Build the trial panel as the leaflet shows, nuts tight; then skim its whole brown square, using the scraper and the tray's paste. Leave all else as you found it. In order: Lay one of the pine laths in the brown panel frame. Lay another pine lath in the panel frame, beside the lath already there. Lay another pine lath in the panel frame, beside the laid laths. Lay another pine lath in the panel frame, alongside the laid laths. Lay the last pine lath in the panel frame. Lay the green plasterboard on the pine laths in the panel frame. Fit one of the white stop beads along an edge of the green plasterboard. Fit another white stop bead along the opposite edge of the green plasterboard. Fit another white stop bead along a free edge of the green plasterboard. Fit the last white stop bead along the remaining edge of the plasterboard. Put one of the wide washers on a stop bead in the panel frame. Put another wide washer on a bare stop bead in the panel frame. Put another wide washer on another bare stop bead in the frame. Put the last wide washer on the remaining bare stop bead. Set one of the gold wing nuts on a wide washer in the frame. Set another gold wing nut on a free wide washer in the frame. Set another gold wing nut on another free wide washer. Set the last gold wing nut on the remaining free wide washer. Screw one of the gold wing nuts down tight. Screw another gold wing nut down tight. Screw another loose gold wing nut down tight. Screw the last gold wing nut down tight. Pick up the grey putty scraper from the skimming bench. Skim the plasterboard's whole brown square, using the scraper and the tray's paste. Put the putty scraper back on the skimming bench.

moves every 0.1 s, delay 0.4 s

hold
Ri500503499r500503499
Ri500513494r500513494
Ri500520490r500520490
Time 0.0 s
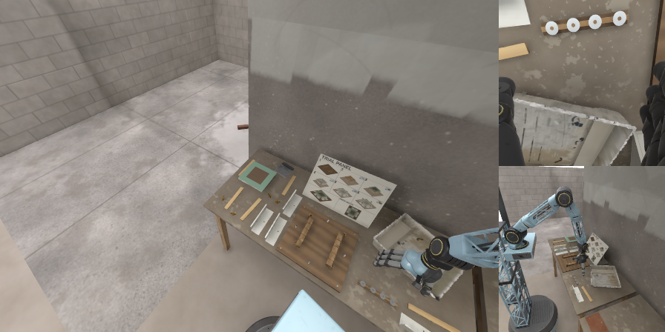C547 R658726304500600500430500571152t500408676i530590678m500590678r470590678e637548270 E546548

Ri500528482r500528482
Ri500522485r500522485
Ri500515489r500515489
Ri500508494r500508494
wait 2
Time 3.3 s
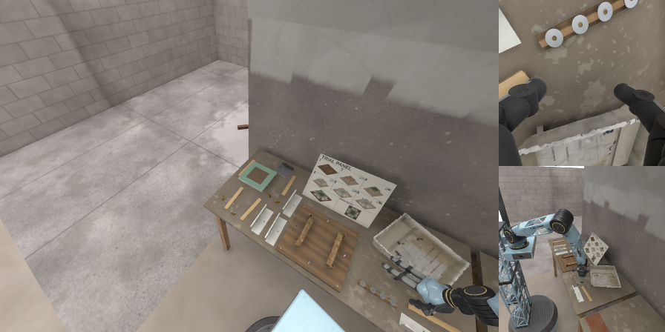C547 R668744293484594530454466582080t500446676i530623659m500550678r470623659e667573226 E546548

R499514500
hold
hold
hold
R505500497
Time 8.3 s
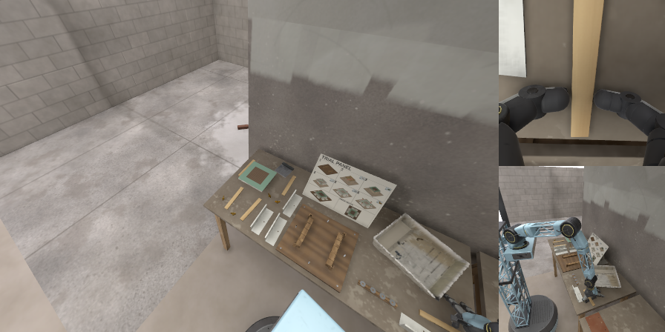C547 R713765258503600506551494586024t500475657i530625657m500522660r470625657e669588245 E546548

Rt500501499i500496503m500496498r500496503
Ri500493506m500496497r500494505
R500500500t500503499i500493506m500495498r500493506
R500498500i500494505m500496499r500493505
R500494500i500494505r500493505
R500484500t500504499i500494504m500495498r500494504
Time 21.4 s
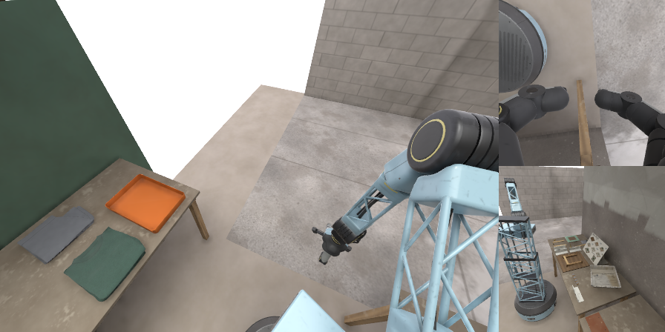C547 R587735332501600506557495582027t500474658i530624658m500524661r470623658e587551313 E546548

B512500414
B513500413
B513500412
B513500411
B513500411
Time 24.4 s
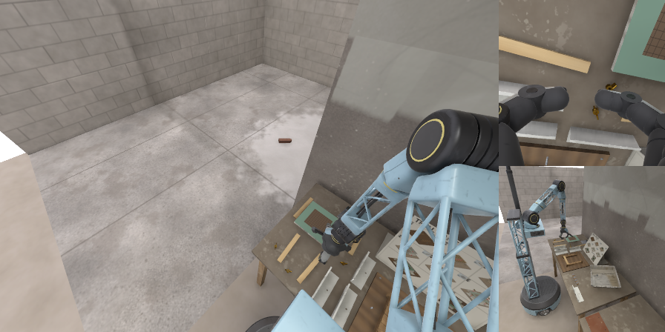C547 R587735332501600506557495582027t500474658i530624658m500524661r470623658e587551313 E546548

E412502
E382503
E359504
E342504
E335505
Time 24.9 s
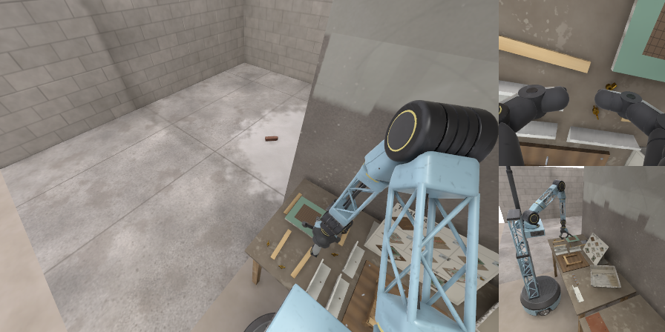C548 R568735347500600506541495591027t500474658i530624658m500524661r470623658e571551328 E535548

E336504
E347504
E366503
E393503
E426502
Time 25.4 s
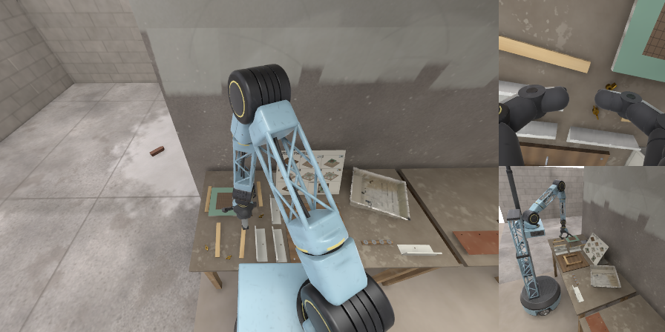C549 R475735367496600504472495596027t500474658i530624658m500524661r470623658e490551355 E495549

hold
hold
hold
hold
hold
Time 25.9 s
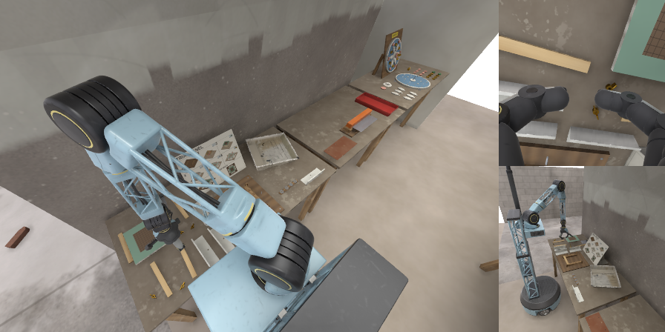C550 R401734331494600501422495562027t500474658i530624658m500524661r470623658e420550329 E459550

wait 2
R495497488500495500500
R491495476500489500500
R487501466501477500500
R487510465501466500500
R488515468501460500500
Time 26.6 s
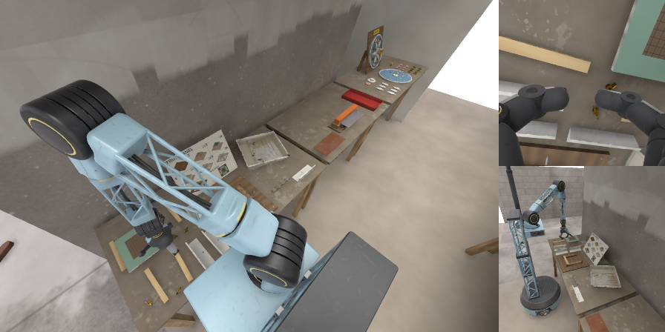C550 R397734327494600501419495559027t500474658i530624658m500524661r470623658e416550326 E457550

R488514472501459501500
R490513472501459501500
R489513472501460501500
R489515472500460501500
R488516471500461501500
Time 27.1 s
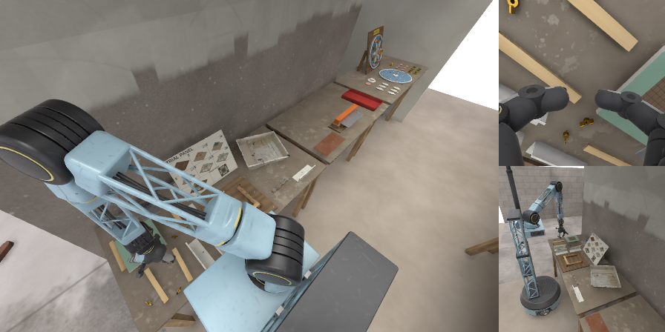C550 R390738309494600499400494502027t500474658i530624658m500524661r470623658e409554312 E457550

R489518471500467501500
R490520473500475501500
R494517483500486500500
R497510494
R500504500
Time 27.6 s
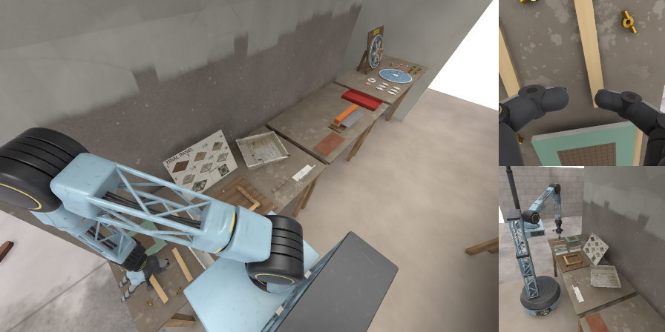C550 R385745295495600496420493441027t500474658i530624658m500524661r470623658e404560304 E457550

hold
hold
hold
R501514502500500501500
R502528503
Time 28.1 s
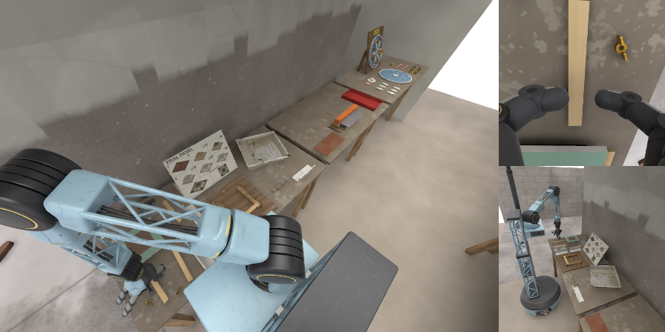C550 R383751289496600495431493428027t500474658i530624658m500524661r470623658e400568299 E457550

R502534502
R500527501
R501515500
hold
hold
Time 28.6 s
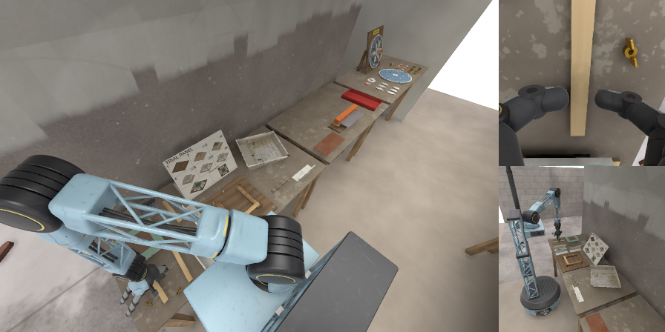C550 R383761290495600495431493428027t500474658i530624658m500524661r470623658e396576300 E457550

R500498500t500501501m500498500
R500496500t500504501m500494500
Rt500505500
Rm500494500
Rt500504500m500495500
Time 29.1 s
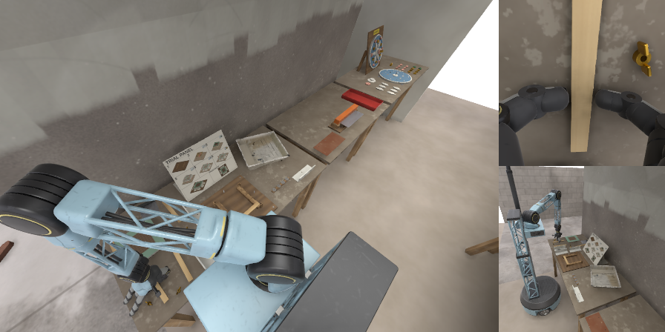C550 R383764290495600495431493428027t500474657i530624658m500524661r470623658e395580301 E457550

Rt500499500m500499500
Rt500501498i500500499m500495497r500500499
Ri500498502r500498502
R500500500t500503498i500496503m500494497r500497503
R500498500i500497502r500498502
R500494500t500504499i500497502m500493498r500497502
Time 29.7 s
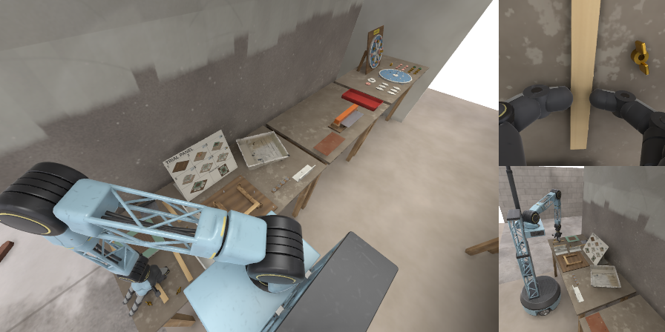C550 R383763290495600495431493428017t500478658i530624658m500518661r470623658e395579301 E457550

R501483500t500505498i500499501m500493497r500496503
R503472502i500501500m500492497r500496503
R512463511500504500500t500506497i500501499m500491495r500498501
R523460522500509500500t500507497i500499501m500490495
R535471534500514499500i500495503m500489495r500500499
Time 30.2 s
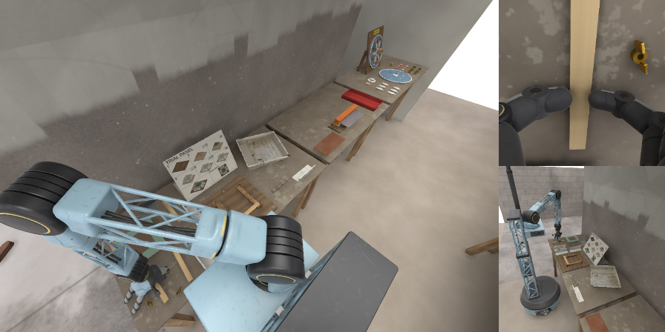C550 R383762290495600495431493428016t500477658i530613667m500517660r470617664e396576301 E457550

R544486542500518499500t500508497i500494504m500488494r500501499
R548497546500520499500e514496552
R548499546500521499500t500508496i500493504m500487493r500502498e517500558
R548500546501522499500e519502558
R547501545501523499500i500494503r500503498e522504557
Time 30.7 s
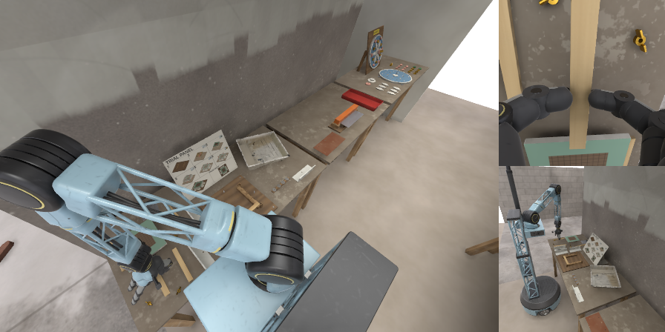C550 R394745301494600496421493439016t500478658i530611668m500517661r470607671e405560312 E457550

R547501544500525499500i500494503e522503550
R547501545500526499500e522503542
R547500544500525499500i500494503e526502543
R545500542500524499500
R544500542500524499500
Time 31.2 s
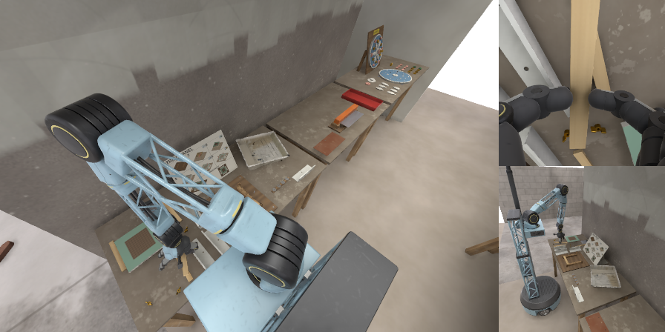C550 R419745324494600499404494474016t500478658i530603673m500517661r470603673e416561342 E457550

R543500541500523499500
R542500540500522499500
R541500539500522499500
R542500540500521499500
R543500541500520499500
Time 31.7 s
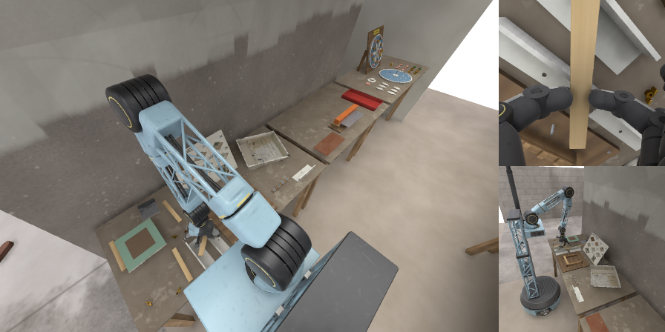C550 R443745346495600501402495519016t500478658i530596676m500517661r470604673e435562367 E457550

R544500542500519499500
R545500543500518500500
R546501543500516500500
R541504538500513500500
R532507530500509500500
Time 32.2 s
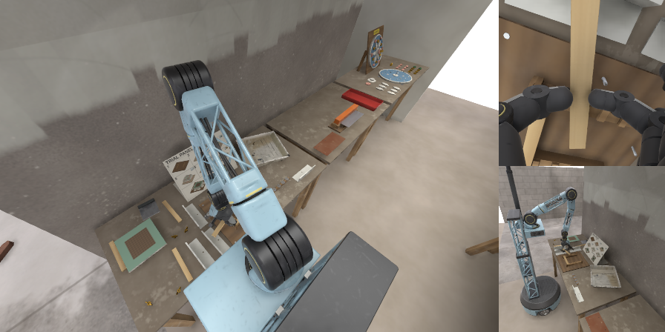C550 R462745365497600502414496552016t500478658i530596676m500517661r470604673e456562383 E457550

R518509518
R506508507
R500504500
hold
hold
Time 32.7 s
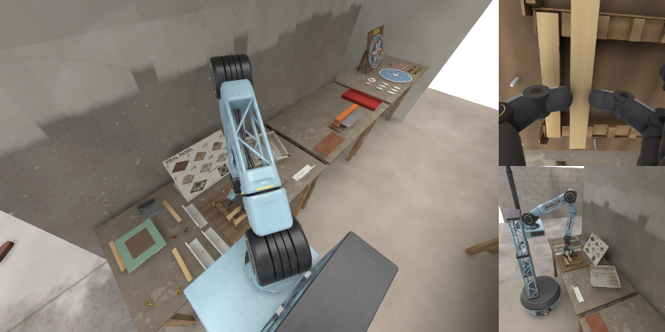C550 R485747387497600502431497573016t500478658i530596676m500517661r470604673e485563396 E457550

R500500500
R500501500
R499506500
R499511500499500501500
R499514500
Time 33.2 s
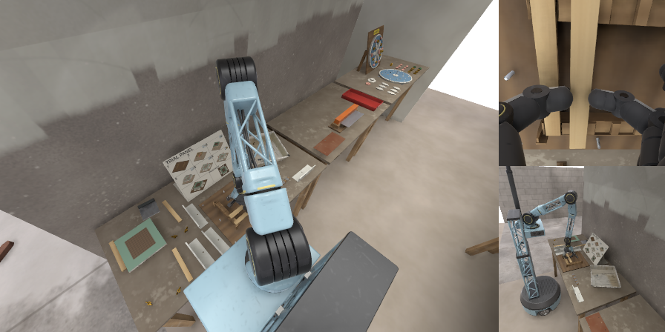C550 R485749387497600502431497573016t500478658i530596676m500517661r470604673e485564397 E457550

R500512501
R500507500
hold
hold
hold
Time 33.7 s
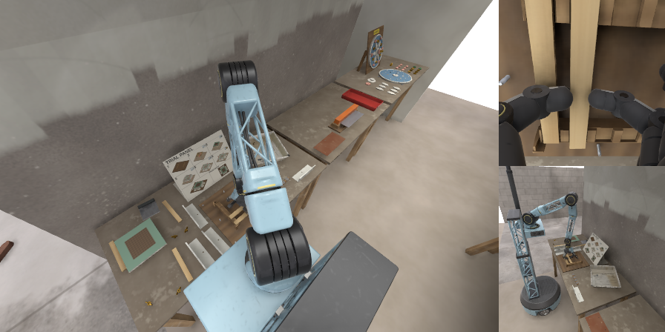C550 R485753387497600501431497573016t500478658i530596676m500517661r470604673e486568399 E457550

Rt500504498i500499500m500492496r500502499
Rt500501500i500499500m500499500r500501500
R500500500t500499500i500501500m500501500
Ri500501500
Rt500498500m500502500
